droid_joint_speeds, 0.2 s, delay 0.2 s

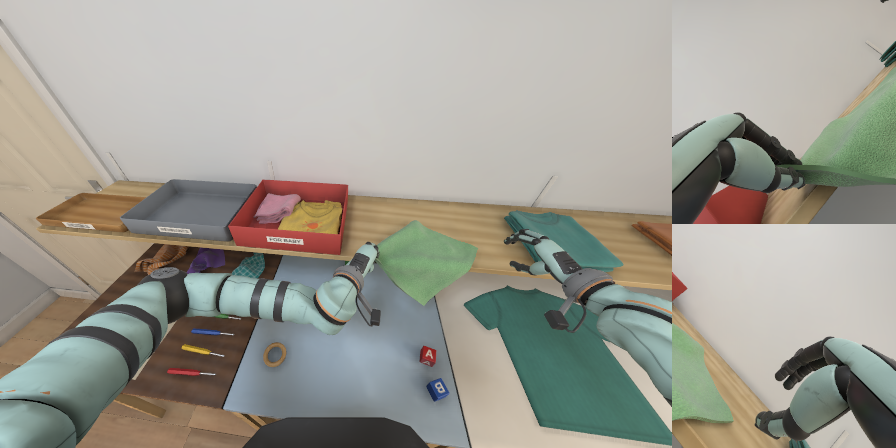R joints -19 53 19 128 53 -30 23, 417 -395 421, 70 11 -71, 70 11 71, 36, tips 13 15 104, 18 64 105, 4 64 105. L joints 60 25 -81 110 -1 -79 114, 456 -96 363, 64 -34 -69, -61 33 -72, 0, tips 13 -31 106, 19 -44 106, 7 -42 107. Torso joints 412. Base. Head 0 40. Camera 80 -2 793, 76 0 -65, 0 -100 0

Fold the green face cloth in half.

[0.00, 0.00, 0.00, 0.00, 0.00, -0.01, 0.00, 0.55, 0.000, 0.000, 0.000, 0.000, 0.000, 0.000, 0.000, 0.000, 0.000, 0.00, 0.00, 0.00, 0.00, 0.00, 0.00, 0.00, 1.00, 0.000, 0.000, 0.000, 0.000, 0.000, 0.000, 0.000, 0.000, 0.000, 0.000, 0.000, 0.000, 0.00, 0.00, 0.00]
